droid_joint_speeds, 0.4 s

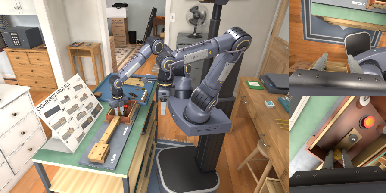R joints -40 61 -22 72 3 58 88, 515 52 909, 0 0 -100, -88 -47 0, 24. L joints 35 -11 26 108 -16 79 -24, 301 330 1116, 0 0 -100, -30 -96 0, 58. Torso joints 521. Base. Camera 479 1031 1606, -11 -85 -51, -99 14 -2

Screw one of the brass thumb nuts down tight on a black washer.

[-0.12, 0.05, -0.21, 0.00, 0.21, 0.01, 0.77, 0.87, 0.00, 0.00, 0.00, 0.00, 0.00, 0.00, 0.00, 0.47, 0.000, 0.000, 0.000, 0.000]
